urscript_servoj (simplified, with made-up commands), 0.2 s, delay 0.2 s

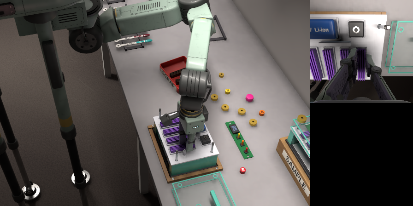R joints 9 104 85 106 75 91 64, 438 -428 94, 0 0 -100, -1 -100 0, 15. Torso joints 618. Base. Camera 110 -1181 1135, 20 66 -73, 96 -28 0
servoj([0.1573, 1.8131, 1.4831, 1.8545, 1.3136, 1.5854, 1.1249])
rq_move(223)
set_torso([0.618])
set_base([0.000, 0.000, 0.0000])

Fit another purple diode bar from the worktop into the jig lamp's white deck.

servoj([0.1575, 1.8124, 1.4843, 1.8554, 1.3148, 1.5841, 1.1244])
rq_move(191)
set_base([0.000, 0.000, -0.0001])
